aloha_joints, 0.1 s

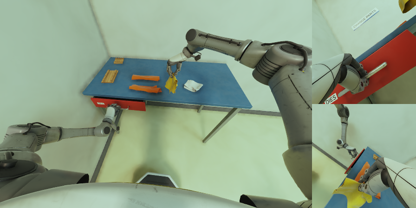R joints 87 38 -76 70 122 -61 -50, 734 -37 325, 0 2 -100, -1 100 2, 0, tips 17 41 135, 25 54 136, 6 54 136, -12 52 131. L joints 28 57 -84 74 -74 -60 159, 630 378 41, 78 -1 -63, -63 0 -78, 0, tips 18 -45 132, 25 -55 134, 5 -53 133, -11 -57 130. Torso joints 793. Base. Head 6 50. Camera 136 11 738, 63 7 -77, 11 -99 0
[0.491, 1.003, -1.462, 1.291, -1.296, -1.040, 2.769, 0.00, 0.018, -0.045, 0.132, 0.025, -0.055, 0.134, 0.005, -0.053, 0.133, -0.011, -0.057, 0.130, 1.510, 0.664, -1.321, 1.220, 2.124, -1.061, -0.866, 0.00, 0.017, 0.041, 0.135, 0.025, 0.054, 0.136, 0.006, 0.054, 0.136, -0.012, 0.052, 0.131, 0.793, 0.000, 0.000, 0.000, 0.106, 0.874]

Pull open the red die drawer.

[0.477, 1.022, -1.456, 1.332, -1.293, -1.057, 2.749, 0.00, 0.023, -0.083, 0.109, 0.019, -0.032, 0.121, 0.005, -0.046, 0.128, -0.011, -0.054, 0.128, 1.510, 0.667, -1.322, 1.225, 2.123, -1.058, -0.865, 0.00, 0.019, 0.061, 0.128, 0.023, 0.043, 0.131, 0.006, 0.047, 0.133, -0.012, 0.051, 0.131, 0.793, 0.000, 0.000, 0.000, 0.107, 0.874]
